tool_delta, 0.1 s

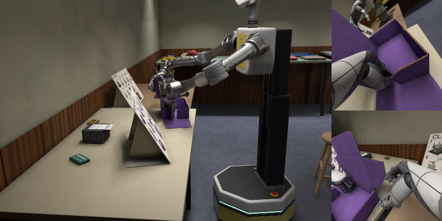R -60 464 2201, 21 70 -68, -95 -3 -32, 60, tips 12 12 134, 25 87 135, 6 90 136, -11 90 131. L 18 587 1905, -1 100 0, 29 1 -96, 0, tips 17 -40 134, 24 -53 135, 6 -53 133, -11 -52 131. Base. Camera 1385, -1 28 96, 100 3 0

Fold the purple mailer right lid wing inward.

R495524501493507509501t500500500i500503500m500500500r500501500 L501503515500501500500t504468486i496517491m499506497r500504498
